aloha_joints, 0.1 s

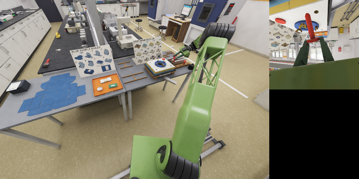R joints 20 55 65 44 96 35, 969 -148 195, -19 81 -56, -92 -34 -18, 33. Torso joints 586. Base. Head 5 49. Camera 18 202 704, 66 6 -75, 9 -100 0
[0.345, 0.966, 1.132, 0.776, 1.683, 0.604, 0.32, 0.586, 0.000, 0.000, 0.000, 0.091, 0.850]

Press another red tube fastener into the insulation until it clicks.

[0.355, 0.992, 1.172, 0.900, 1.763, 0.729, 0.23, 0.586, 0.000, 0.000, 0.001, 0.090, 0.849]
